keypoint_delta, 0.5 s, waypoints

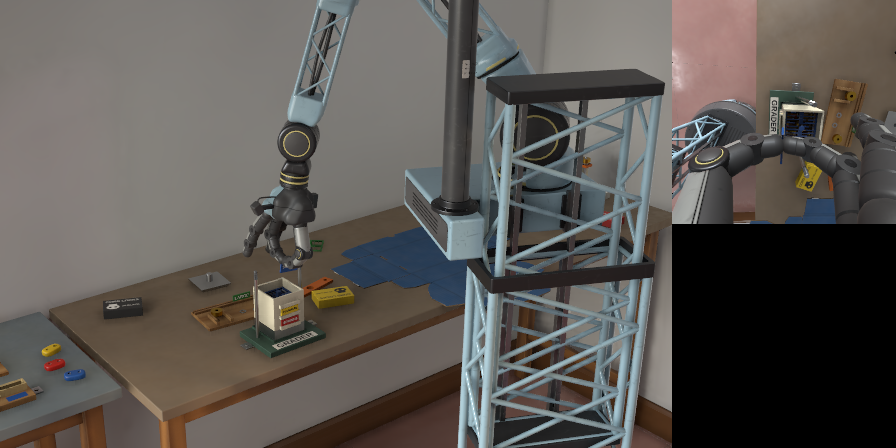R -113 881 1938, -13 99 -4, -61 -5 79, 0, tips 0 -12 158, 30 96 176, 0 7 160, -30 96 176. Base. Camera 1078, 0 38 93, 100 0 0

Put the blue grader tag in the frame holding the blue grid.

R500554499501501500501501500t500506496i500500500m500489493r500500500 B500500500
